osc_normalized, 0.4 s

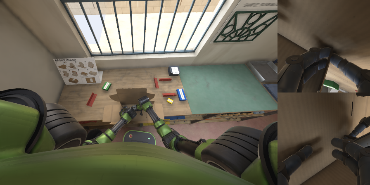R 368 91 36, -12 63 -77, -14 76 64, 32, tips 0 -28 147, 12 21 146, -12 21 147. L 374 191 23, 59 18 -79, -59 76 -27, 0, tips 0 18 142, 12 4 142, -12 2 145. Base. Camera 90 9 949, 47 6 -88, 12 -99 0

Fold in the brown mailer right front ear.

[-0.196, -0.473, 0.135, 0.060, 0.018, -0.342, 0.76, 0.000, 0.086, -0.013, 0.000, -0.024, 0.000, 0.000, -0.032, 0.000, 0.007, 0.000, -0.004, 0.000, 0.000, 0.000, 1.00, 0.000, 0.000, 0.000, 0.000, 0.000, 0.000, 0.000, 0.000, 0.000, 0.000, 0.000, 0.000]
